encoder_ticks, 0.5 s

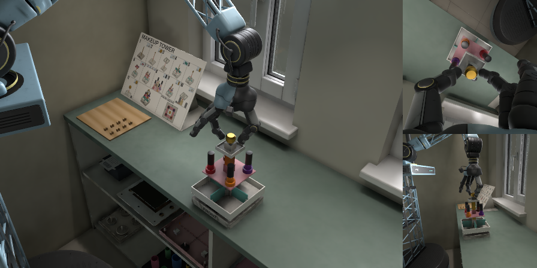R joints -24 60 -56 108 62 53 158, 652 -180 282, -5 0 -100, -74 67 4, 38, tips 0 -31 175, 30 108 169, 0 30 178, -30 111 168. Torso joints 710. Base. Camera 165 -1034 1009, 33 73 -59, 91 -41 0
1779,2727,1415,3281,2759,2649,3841,38,0,-31,175,30,108,169,0,30,178,-30,111,168,710,0,0,2048

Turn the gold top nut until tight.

1818,2669,1498,3292,2676,2556,3365,39,0,-32,175,30,123,158,0,30,178,-30,123,159,710,0,0,2048
